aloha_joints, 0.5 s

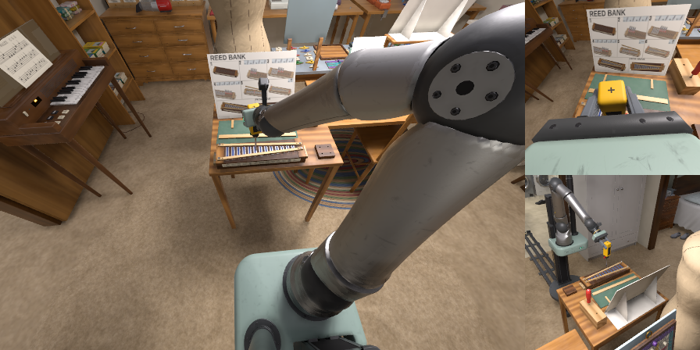R joints 51 12 69 132 31 -21 -36, 564 119 1026, 85 18 -50, 21 -98 0, 42. Torso joints 447. Camera 4 143 1447, 57 -6 -82, -10 -100 0
[0.884, 0.209, 1.201, 2.302, 0.538, -0.358, -0.629, 0.38, 0.447]

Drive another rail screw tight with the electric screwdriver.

[0.319, 0.349, 1.060, 2.165, 1.119, -0.688, -1.032, 0.22, 0.447]
